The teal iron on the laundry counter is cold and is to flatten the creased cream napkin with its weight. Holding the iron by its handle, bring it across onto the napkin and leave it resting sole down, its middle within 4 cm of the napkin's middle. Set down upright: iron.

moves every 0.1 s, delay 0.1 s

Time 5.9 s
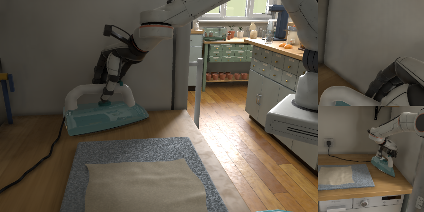C519 R458568470463593501458482589047t522529677i530598678m506598678r483599673l462625655e591480480

Rt500505500i500495500m500495500r500495500
Rt500505500i500494500m500495500r499495500
Rt500505500i500494500m500495500r499495500
Rt500505500i500494500m500495500r500495500
Rt500505500i500494500m500495500r500495500
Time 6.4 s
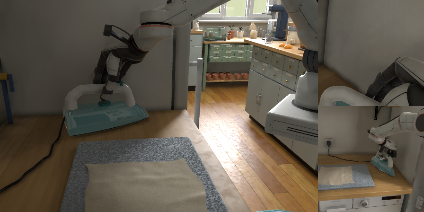C519 R458568470463593501458482589031t521537677i530589678m506590678r482591673l462625656e591480480

Rt500505500i500499500m500495500r500495500
Rt500505500m500495500r500495500
Rt500505500m500495500r500494500
Rt500505500m500495500r500494500
Rt500505500m500494500r500494500
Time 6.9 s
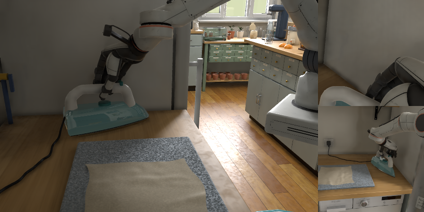C519 R458568470463593501458482589018t522545677i530588679m506581678r482582673l461625656e591480480

Rt500505499m500499499r500494500
Rt500508497i500494498m500498498r500498500
Rt502519493i500487496m500495497l500503499
Rt503530489i499481494m500491496l500502499
Rt503530489i499481494
